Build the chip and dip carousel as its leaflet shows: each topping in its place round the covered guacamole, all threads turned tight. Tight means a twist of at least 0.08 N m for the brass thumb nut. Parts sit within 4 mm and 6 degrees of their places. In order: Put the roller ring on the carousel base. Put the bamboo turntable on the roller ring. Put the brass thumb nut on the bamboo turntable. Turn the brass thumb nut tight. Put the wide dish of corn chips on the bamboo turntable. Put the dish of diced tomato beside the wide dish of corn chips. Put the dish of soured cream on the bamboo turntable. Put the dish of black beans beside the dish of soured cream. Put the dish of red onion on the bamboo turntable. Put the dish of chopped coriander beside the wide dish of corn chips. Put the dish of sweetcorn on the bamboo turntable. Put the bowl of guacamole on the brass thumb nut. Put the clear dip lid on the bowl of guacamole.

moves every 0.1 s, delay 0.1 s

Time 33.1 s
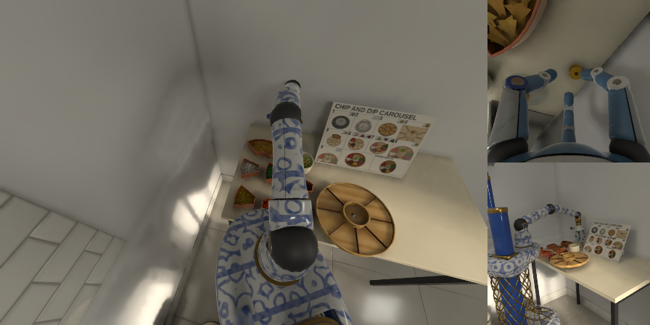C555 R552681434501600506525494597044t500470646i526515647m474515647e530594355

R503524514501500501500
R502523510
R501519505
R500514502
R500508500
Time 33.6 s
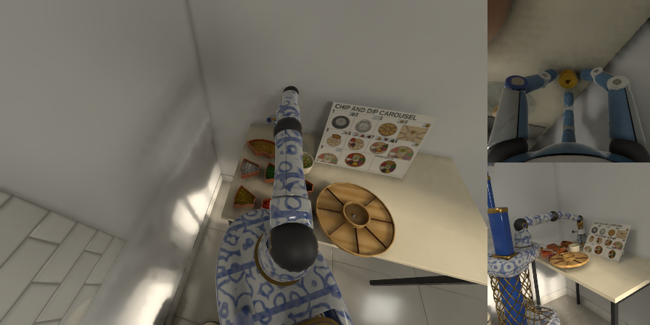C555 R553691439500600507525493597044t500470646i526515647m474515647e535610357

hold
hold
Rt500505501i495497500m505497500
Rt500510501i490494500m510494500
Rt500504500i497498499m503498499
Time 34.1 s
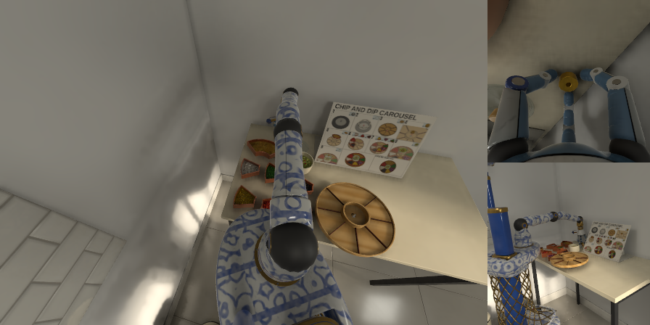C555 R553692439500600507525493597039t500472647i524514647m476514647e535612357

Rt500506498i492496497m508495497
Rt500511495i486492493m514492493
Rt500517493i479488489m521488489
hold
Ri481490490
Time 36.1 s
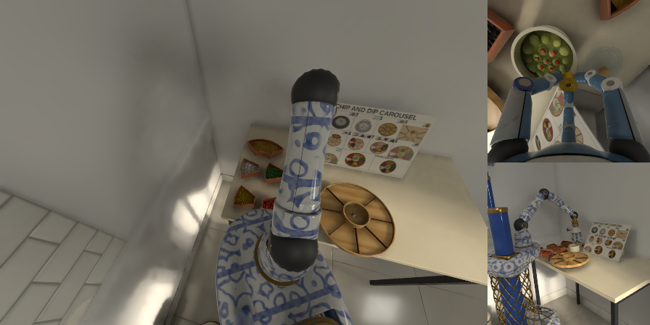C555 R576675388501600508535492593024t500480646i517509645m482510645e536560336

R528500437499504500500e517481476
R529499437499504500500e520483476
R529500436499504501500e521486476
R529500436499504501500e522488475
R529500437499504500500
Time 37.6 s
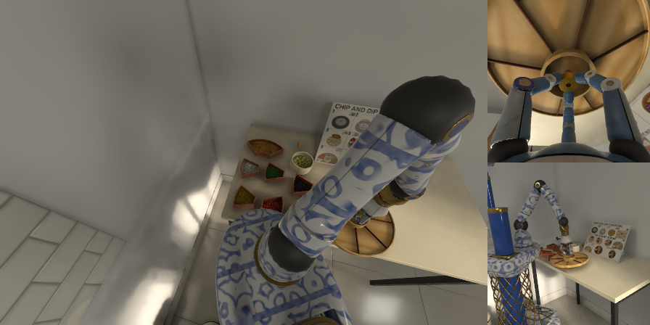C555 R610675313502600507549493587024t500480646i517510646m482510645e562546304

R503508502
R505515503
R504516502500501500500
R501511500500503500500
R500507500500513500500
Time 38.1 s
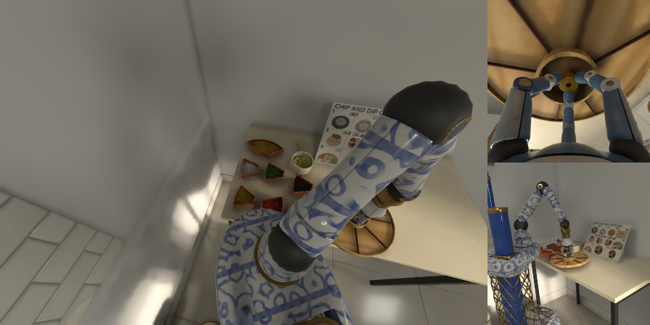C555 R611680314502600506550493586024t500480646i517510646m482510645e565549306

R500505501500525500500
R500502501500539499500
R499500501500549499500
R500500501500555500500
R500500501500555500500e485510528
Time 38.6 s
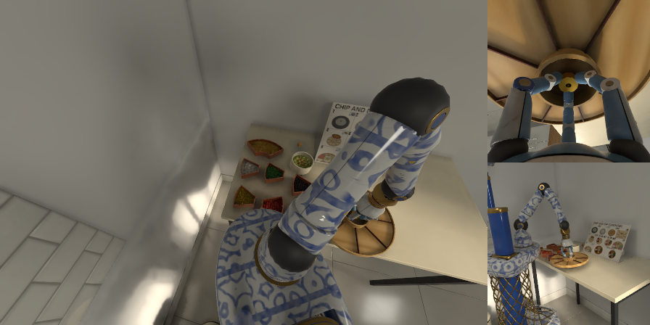C555 R612682314506600504591493541024t500480646i517510646m481510646e564551311

R500500500499556500500
R500500500499555500500
R500500500499556499500
R500500500500556499500
R500500501500555499500
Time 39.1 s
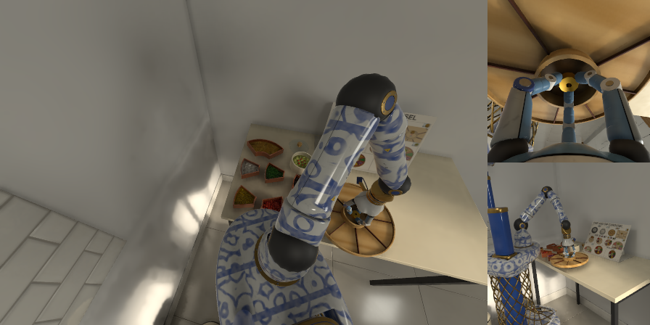C555 R612682314506600497583493445024t500480646i517510646m482511646e556557326

R500500500500556500500
R500500500499556500500i481490489m520488489
R500500500499556500500
R500500500500555500500
R500500501500555500500e497521516
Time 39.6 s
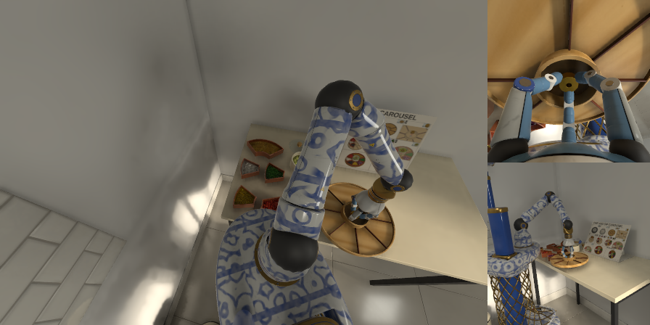C555 R612682314501600493498493400024t500480646i517510646m482511646e551567337

R500500501500554500500
R500500501500552500500
R500500500500541500500i479491489m519487490
R500500501500527500500
R500500501500514500500
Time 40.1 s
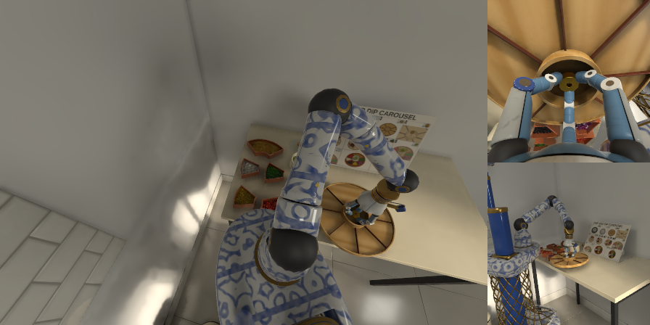C555 R612682314496600495423493436024t500480646i518510646m483511646e551576343

hold
hold
Rt500510496i484493492m514490492
Rt500503499i494497498m505496498
Rt500499500i501500500m499500500
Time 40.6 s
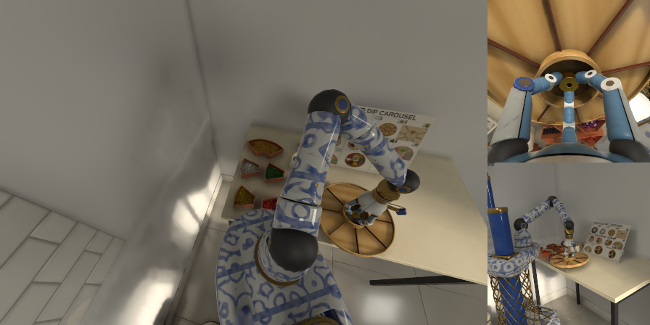C555 R612682314495600495418493443025t500480646i518510646m482511646e551577344

Rt500499500i501501500m499501500
Rt500498500i501501500m498501500
Rt500498500i501501500m498501500
Rt500497500i502501500m497501500
Ri502501499m498501500
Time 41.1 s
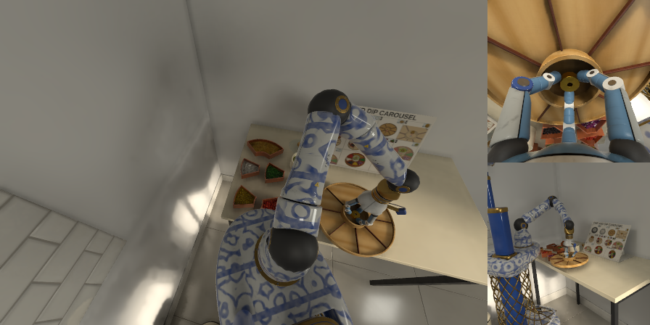C555 R612682314495600495419493442031t500477646i521512647m480512646e551577344

Ri501501499m498501500
hold
R499499500500499500500m497501500
R499495500500492501500m497502500
R500492500501482501500m496502501
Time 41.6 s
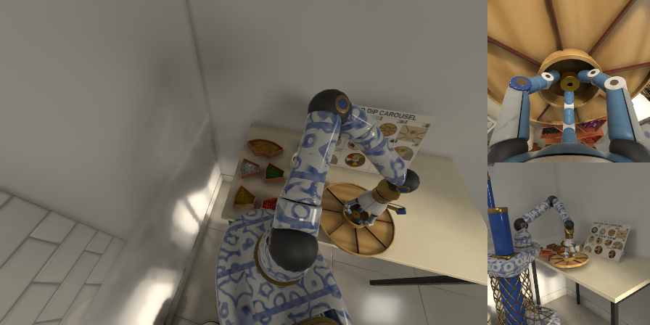C555 R612682314495600495420493441033t500475646i522512646m480512646e551576344

R500493499502467501500m498501501e500489493
R500496499502454502500t500499500i501501501
R500498500503446502500
R500498500503444502500t500498500
R500499499503443502500
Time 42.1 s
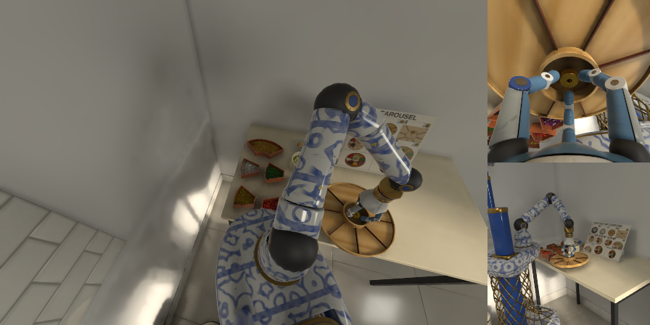C555 R612679314496600496480495402037t500475646i523513647m477514647e552570339

R500499500503443502500
R500499500503442502500e508485483
R500499500503443502500
R500500500503443502500
R500500500503443502500
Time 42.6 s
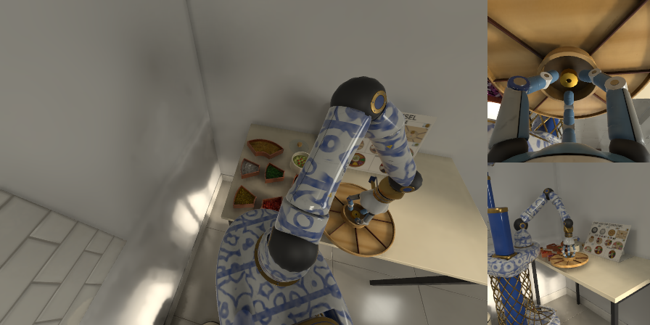C555 R612679314497600497574500433038t500473646i523514647m477514647e556561330

R500499500502442502500
R500499500502443501500
R500499500502443501500
R500499500502443502500
R500500500502442502500
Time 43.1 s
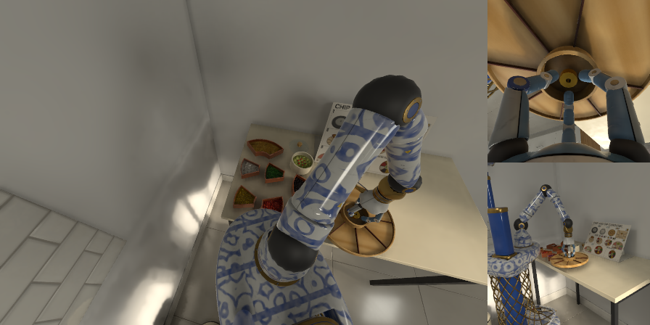C555 R612679314498600497595503530038t500473646i523514647m477514647e561554319

R500500500502443501500
R500499500502443501500e506494483
R500499500502443501500
R500499500502443501500
R500500499502443501500
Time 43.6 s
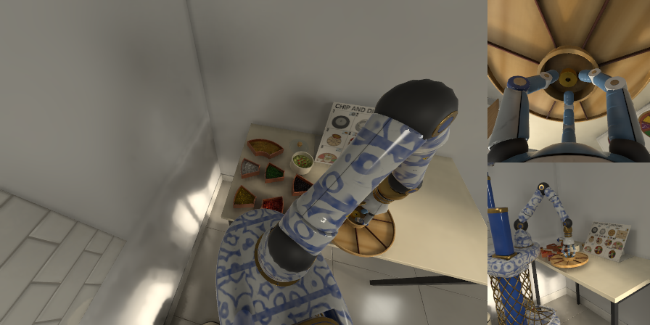C555 R612678314498600499522502597038t500473646i523514647m477514647e565550309

R500500500501443500500
R500499500501442500500
R500499500501443500500
R500500500501443500500
R499501500501445500500
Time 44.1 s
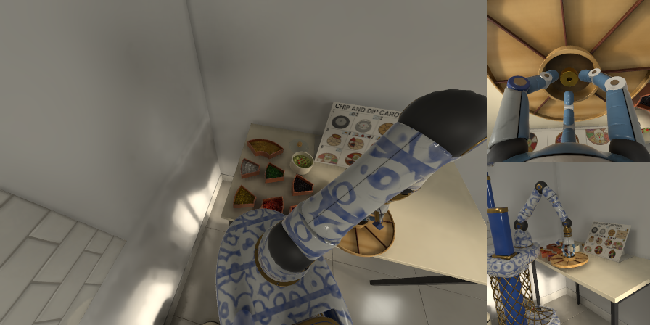C555 R612678314500600499427500569038t500473646i523514647m477514647e569548300

R499503500501449500500
R500506500501462500500
R500507500500475500500e507504499
R500505500500488500500
hold
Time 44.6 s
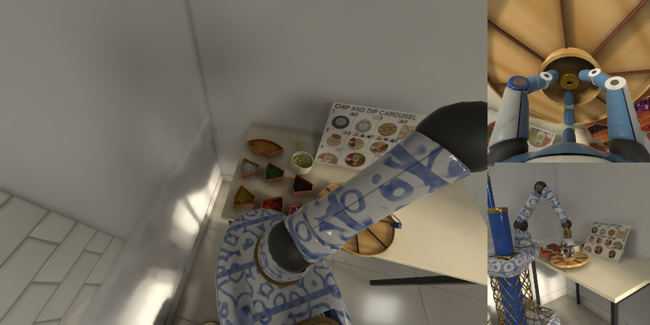C555 R612681314500600500400500505037t500473646i523514647m477513646e573549294

hold
R499501499t500502500i497498500m502500500
Rt500504500i496497500m504499500
R499500499i496497500m504499500
R499500499499502500500t500504500i495497500m504498500
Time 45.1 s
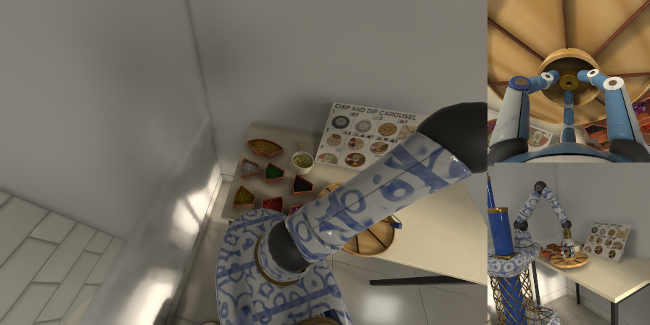C555 R612681314500600500400500504032t500476646i520512647m479512646e573549294

R500500500500511500500t500504500m504498500
R500500500500523500500t500501500i499499499m500499500
R500500500500537500500t500506497i491496495m508495496
R500500500500549500500t500511495i484492491m514491492
R500500500500555500500t500515492i479490488m520488488
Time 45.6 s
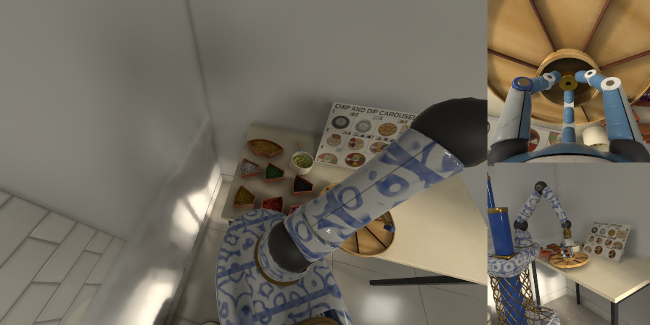C555 R612681314500600500410500543026t500478646i518509646m482511646e572549296

R500500501499556500500t500514493i480490489m519488489
R500499501499556500500
R501499501500556499500t500513494
R501499500500556499500i480492489e491503519
R501499500500556500500i480492490
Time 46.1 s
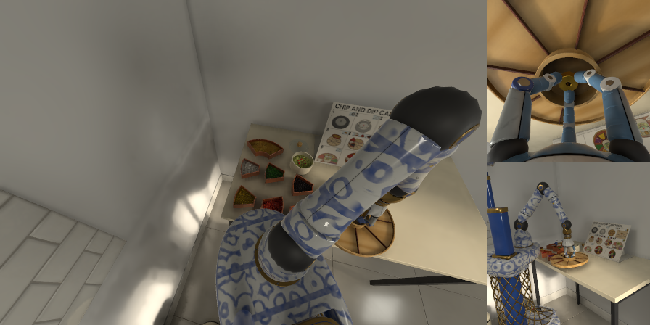C555 R612681314500600500489500599024t500479645i518508646m483511646e569550304

R501499500499556500500
R500499500499556500500
R500500500500556500500
R500500499500556499500i479493490m518487489
R500499499499556500500
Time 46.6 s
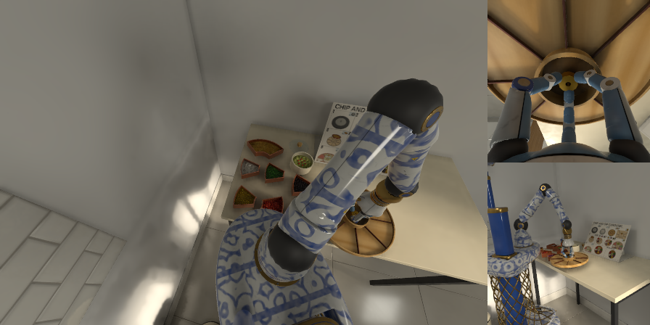C555 R612682314500600500579500562024t500479645i517508646m483511646e565553314

R500499499499556500500
R500500499500556500500
R500500499500556499500e489510519
R499499499499556500500
R499499499499557500500
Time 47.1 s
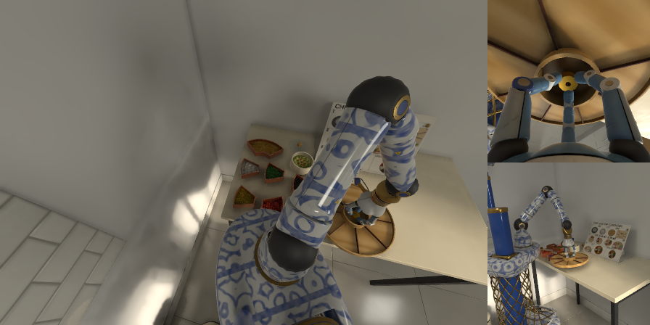C555 R612681314500600500594500465024t500479645i517509646m482510646e560556323

R499500499500556500500
R499500499500556500500
R499499499499556500500
R498499499499556500500
R498499500500557500500
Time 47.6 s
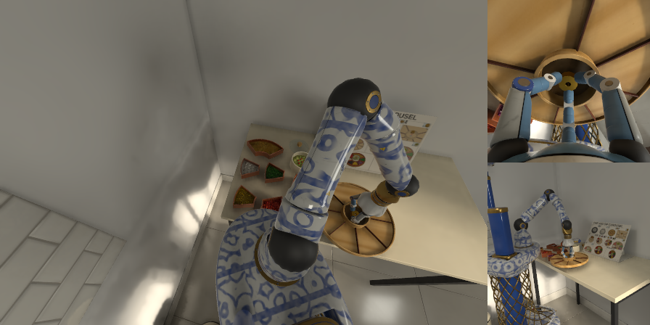C555 R612681314500600500510500400024t500479645i517509646m482510646e555564333

R498499500500556500500e491516517
R499499500500555500500
R499499500500552500500i480494489
R499499500500541500500
R499499501500527500500
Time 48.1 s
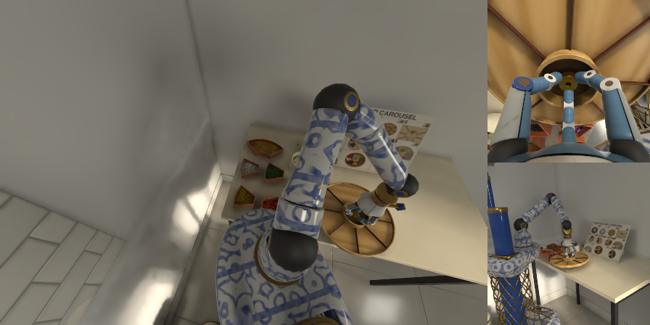C555 R612682314500600500430500429024t500479645i517509646m482510646e552570340

R499499501500514501500
hold
hold
hold
R499499501500499500500t500507497i489496495m510494495
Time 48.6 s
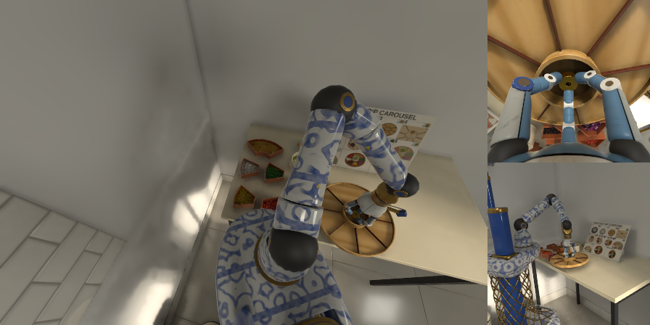C555 R612682314500600500418500443024t500480645i517510646m482510646e551572341

Rt500501500i499500500m501500500
Rt500499500i501500500m499500500
Rt500498500i501501500m499500500
Rt500498499i501501499m498500499
Rt500498500m498501500
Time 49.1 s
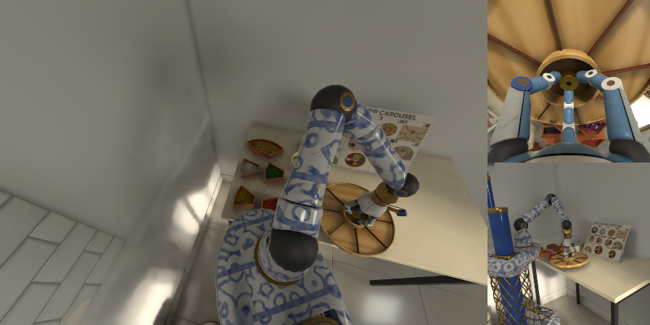C555 R612681314500600500418500442029t500477646i520511647m480511646e551572341

Rt500498500i501501499m498501500
Rt500499500
R500498500500496500500t500501500
R500494500500488500500t500501500i500501500
R500492499500475500500
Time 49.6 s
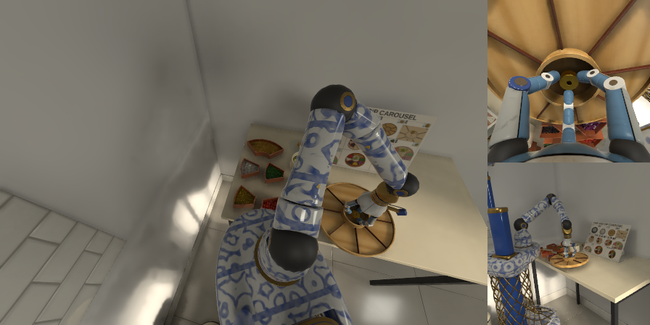C555 R612681314500600500421500439032t500476645i520512646m479512646e551572341

R499494499500460500500t500499500i502501500m499501500e501488491
R499497500500449500500t500498501i502501501e503487489
R500499500500444500500t500497501i503501501
R501499500500443500500
R500499500500443500500
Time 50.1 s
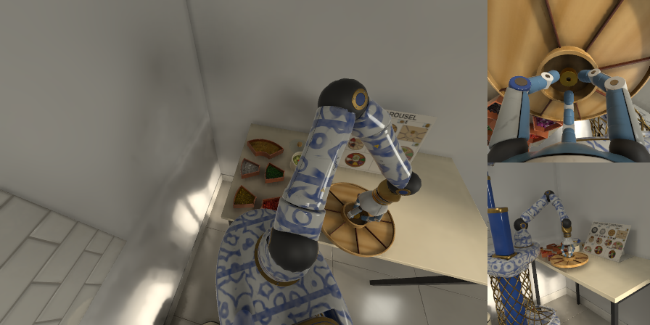C555 R612679314500600500489500401035t500474646i522513646m478513646e552565336

R500499500500442501500
R500499500500443501500
R500500500501442501500e508488483
R500500500501443500500
R500500500500443500500
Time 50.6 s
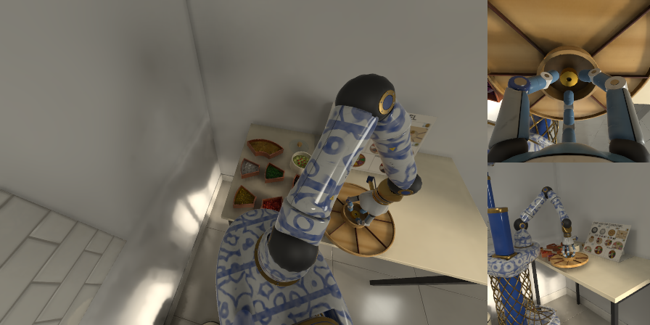C555 R612679314500600500581500441036t500474646i523513647m478513646e556558326

R500499500500442500500
R500499500500443501500
R500499500500443501500
R500500500500443500500
R500500500501442500500
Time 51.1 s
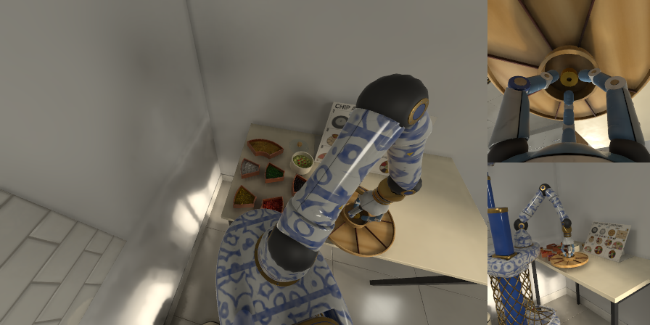C555 R612678314500600500592500540036t500474646i523513647m478513646e561552317

R500500500500443501500
R500499500500443501500
R500500500500443500500e507496486
R500499500500443500500
R500500500500443501500
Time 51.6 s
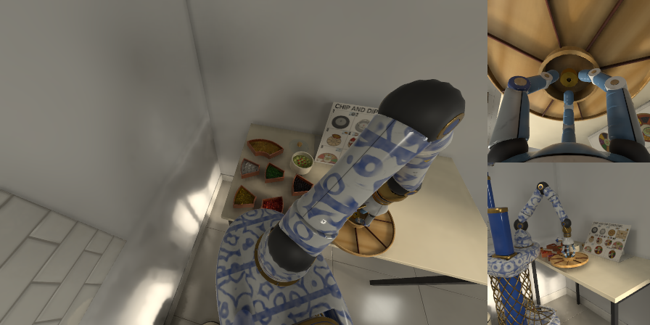C555 R612678314500600500513500599036t500474646i523513647m478513646e565549307

R500500500500443501500
R500500500501443501500
R500499500501442500500
R500500500500443500500
R500502500500446500500
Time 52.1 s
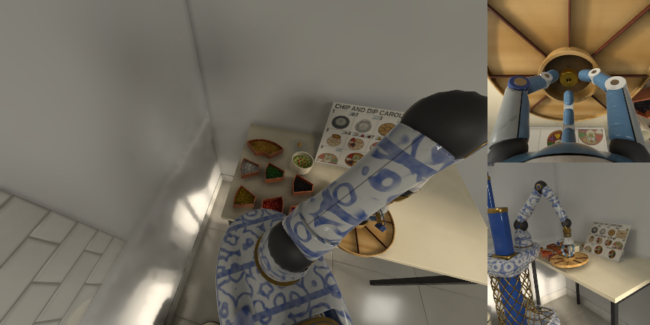C555 R612678314500600500421500561036t500474646i523513647m478513646e569548299

R500505500500455500500
R500507499500468500500
R499506500500482500500
hold
hold
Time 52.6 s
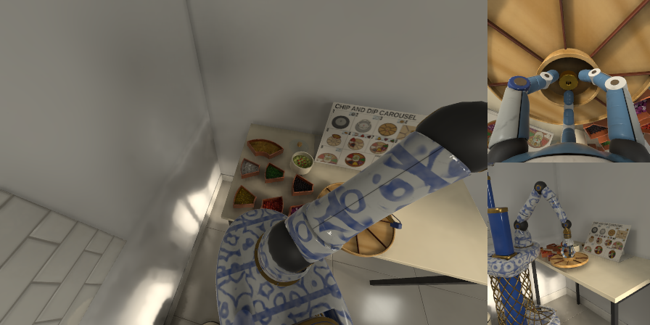C555 R612681314500600500400500504036t500474646i523513646m478513646e573549294

Rm499501501
hold
Rt500505500i496497500m503498500
R501501500m504498500
hold
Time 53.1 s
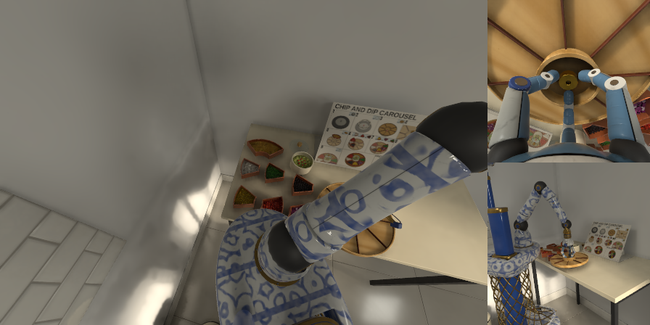C555 R612681314500600500400500504031t500477647i520512647m479512646e573549294

Rt500499500i496498500m504498500
R500500500500506500500t500501500i499500500m501499500
R500500500500516500500t500507498i493496497m507496497
R500500500500530500500t500512495i486492493m514492493e495500511
R500500500500543500500t500514494i482490490m518489490
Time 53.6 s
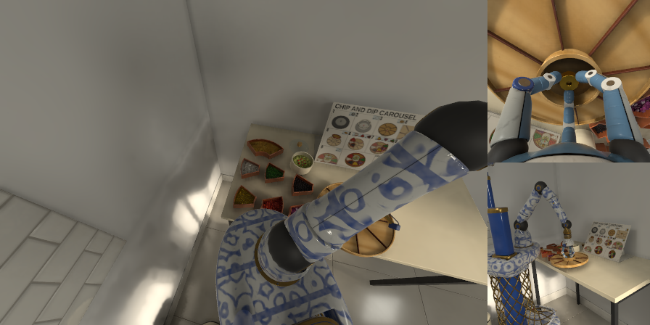C555 R612681314500600500402500520027t500479646i519510646m481511647e573549295

R500500501500552500500t500514493i481490489m519488489
R500500500500556500500t500514493i480491489
R500500500500557499500
R500500501499556499500
R500500501500556500500i480492489m518487489
